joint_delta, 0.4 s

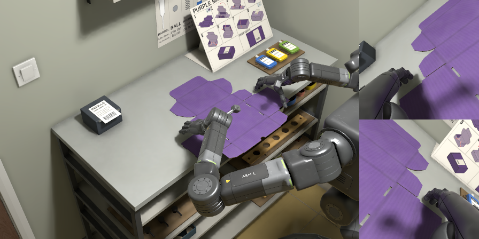R joints 43 39 -47 116 29 -90 54, 475 -173 921, 0 0 -100, 100 -3 0, 96, tips 15 -28 114, 21 121 114, 4 123 115, -12 123 111, -29 119 91. L joints 61 53 -68 113 44 -72 58, 489 207 925, -2 -4 -100, -100 3 2, 96, tips 15 32 112, 21 -125 111, 4 -125 113, -12 -126 109, -29 -121 88. Torso joints 326. Base. Camera -369 1063 2177, 55 -48 -68, -68 -74 -3

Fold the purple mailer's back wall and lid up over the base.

R527375441506430399560500t500503502i500494504m500494504r500495504l500494505 L505559572407773603350500t500502497i500497498m500498498r500498498l500499498 B500500500
